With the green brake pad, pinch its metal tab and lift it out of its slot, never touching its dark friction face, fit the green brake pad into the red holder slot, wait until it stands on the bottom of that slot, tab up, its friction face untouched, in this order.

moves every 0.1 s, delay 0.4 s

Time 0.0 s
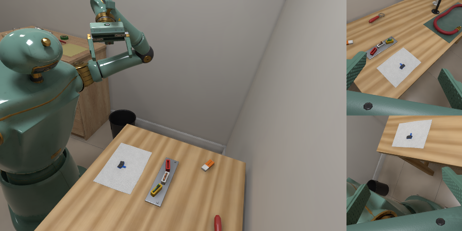C538 R401593329562562547524542413110e348621273 L457571413532553422406508467110e476594491

hold
L503502495500499500500
L509505487501497501496
R499499500 L517511477502495502500
R499499500 L522515470502494502493
L525520466502493503500
L527524464502493503492
L527527463502492503500
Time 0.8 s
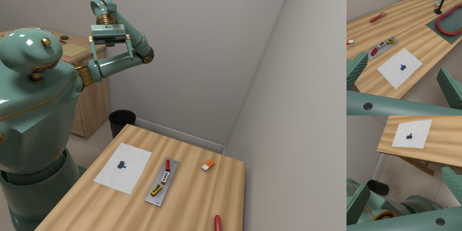C538 R401593329562562547524542413110e348621273 L461573408534555424407507464106e477594488

L526528463501492503491
L525529464501493503500
L525530466502493502490
L525531466502492502500e506513471
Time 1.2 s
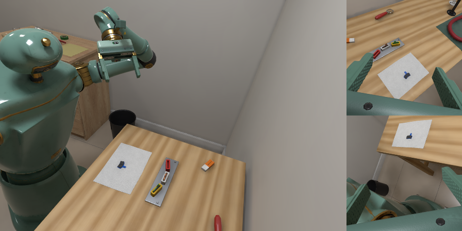C538 R401593329562562547524542413110e348621273 L472583392539560430411504454091e481597479

L524533466502492503492
L523534467502493503500e503511476
L523536468502493503492e501505479
L522536469502492502500e500503479
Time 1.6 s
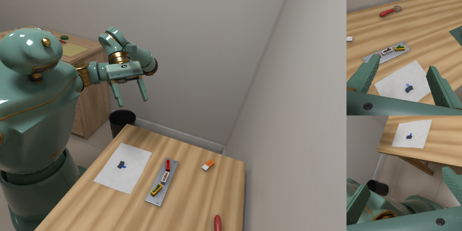C538 R401593329562562547524542413110e348621273 L483596377544563436417502445072e483602468

L523537470502491503496e500503479
L522538471502491503500e499502478
L522540473502491504500e498502476
L519538477502491503500e497501478
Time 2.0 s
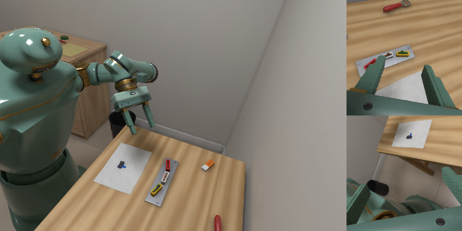C538 R401593329562562547524542413110e348621273 L492612363548568444423501436056e484605458

L515534482502492503500e497505480
L511527488501494502500e498508484
L508521492e499507490
L504513496500499500500e499503495
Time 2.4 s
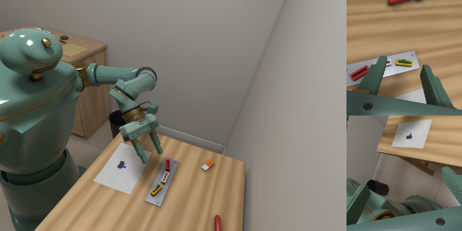C538 R401593329562562547524542413110e348621273 L501628351551572453432500426052e483605447

L501505499
hold
hold
hold
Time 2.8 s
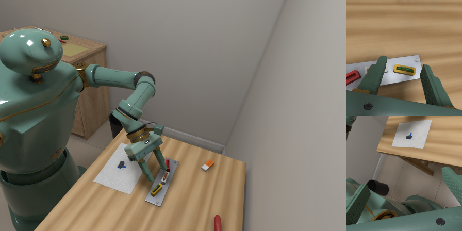C538 R402593329562562547524542413110e348621273 L505638347552574457436500423052e482608443

hold
hold
L499498501
hold
hold
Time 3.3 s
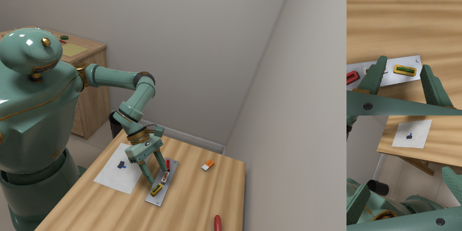C538 R401593329562562547524543413110e348621273 L505638347552574457436500423052e482608443

hold
L501507497500500500486
L502514494500500500474
L502517493e499505494
L502515495e499499495
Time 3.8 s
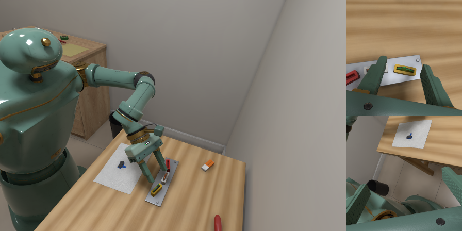C538 R401593329562562547524542413110e348621273 L505638347552574457436500423052e482608443

L502511497
L501507499
L500503500
L500501500
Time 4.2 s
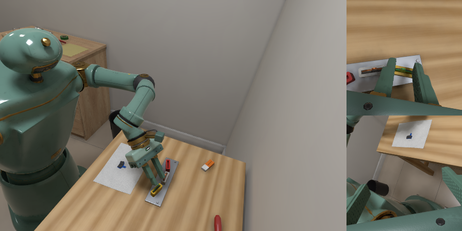C538 R402593329562562547524542413110e348621273 L506644344552574457436500423026e481610440

hold
L500499500500500500474
hold
hold
